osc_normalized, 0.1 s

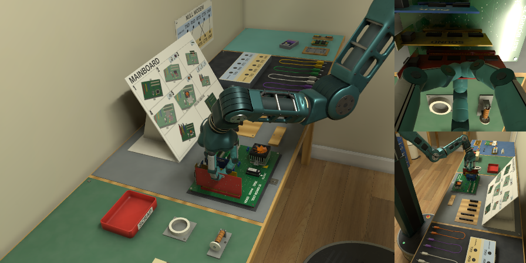R 363 383 77, -1 2 -100, -97 24 1, 0, tips 0 -5 149, 5 3 151, -7 4 151. Base. Camera -145 998 723, 57 -61 -54, -76 -65 -7

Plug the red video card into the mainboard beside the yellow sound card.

[0.000, 0.000, 0.000, 0.000, 0.000, 0.000, 0.20, 0.000, 0.000, 0.000, 0.000, 0.000, 0.000, 0.000, 0.000, 0.000, 0.000, 0.000, 0.000]
